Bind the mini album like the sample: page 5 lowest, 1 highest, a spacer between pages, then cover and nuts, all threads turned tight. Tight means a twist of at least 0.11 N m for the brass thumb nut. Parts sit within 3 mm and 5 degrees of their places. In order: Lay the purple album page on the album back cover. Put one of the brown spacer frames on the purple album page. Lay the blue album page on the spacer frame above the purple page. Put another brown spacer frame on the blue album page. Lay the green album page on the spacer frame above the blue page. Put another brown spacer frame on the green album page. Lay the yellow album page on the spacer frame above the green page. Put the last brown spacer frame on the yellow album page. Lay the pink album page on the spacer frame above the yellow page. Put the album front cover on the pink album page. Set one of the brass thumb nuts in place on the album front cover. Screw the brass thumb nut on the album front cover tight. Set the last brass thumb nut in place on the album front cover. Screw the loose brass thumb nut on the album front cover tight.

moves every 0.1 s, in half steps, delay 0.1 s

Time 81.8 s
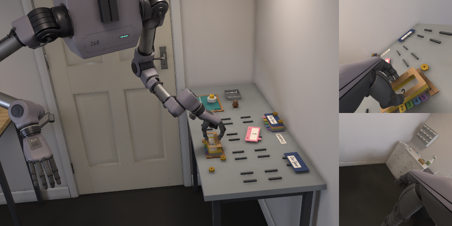C526 R386671499500600500553500415096t515488623i526605624m505606625r484606622l460602603e304602561 L531713610500600500400500495042t515482624i523426625m505424626r488458556l472460551e455642669

hold
hold
L500512500
L500524500
L500526500
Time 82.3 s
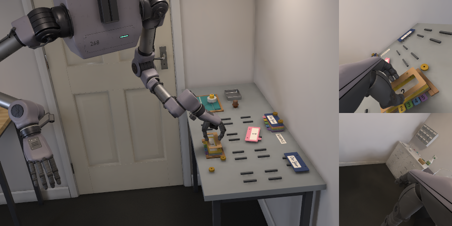C526 R386671499500600500553500415096t515488623i526605624m505606625r484606622l460602603e304602561 L531714610500600500400500495042t515482624i523426625m505424626r488458556l472460551e455642668

L500518500r500499500
Lt501490498i500503499m500505498r500500502l500501502
L498508502498502502500t501498500i501493501m500500499r500501505l501502505
Lt500504500i501489501m500497500r500503509l501502506
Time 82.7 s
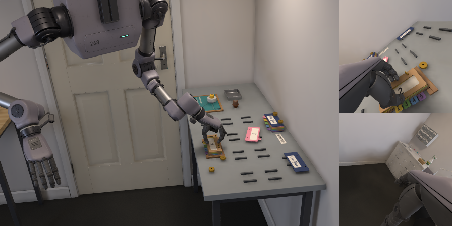C526 R386671499500600500553500415096t515488623i526605624m505606625r484606622l460602603e304602561 L531717610501600500400501495039t515482624i522432624m505424625r488457557l472460551e456643667

L498506502t500505500i501489501m500496501l500502506
Lt500506500i501488501m500496501l500500504
Lt500505500i501488501
L500504502502500500500t500502501i501494501m500501500
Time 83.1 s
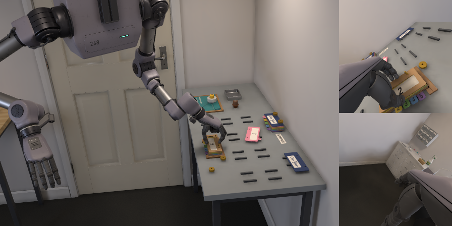C526 R386671499500600500553500415096t515488623i526605624m505606625r484606622l460602603e304602561 L531717610500600500400500496049t515485624i523423625m505420625r489460565l473463559e456642668

L500496500t500503500i500498500m500498500
L500490500504498502500t500501500i500501500
L498492500
hold
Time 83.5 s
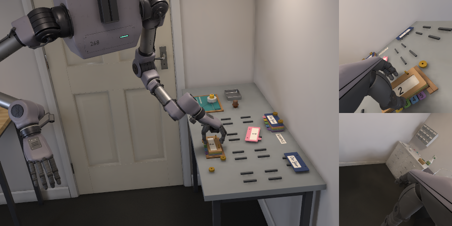C526 R386671499500600500553500415096t515488623i526605624m505606625r484606622l460602603e304602561 L531717610500600501400500496056t515489624i524417625m505419625r489460566l473462560e456643668

hold
Lt500499500i500501500m500501500
Lt500495500i500504500m500505500
Lt500492500i499508500m500508500
Lt500489500i499510500m500510500
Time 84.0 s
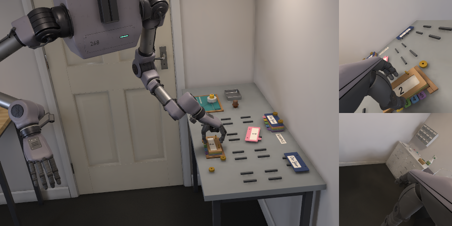C526 R386671499500600500553500415096t515488623i526605624m505606625r484606622l460602603e304602561 L531717610499600502400499495053t515487624i524419625m505420625r489460566l473462560e456643667

Lt500495500i500505500m500505500
Lt500497500i500505500m500505500
Lt500497500
Lt500497499m500502499
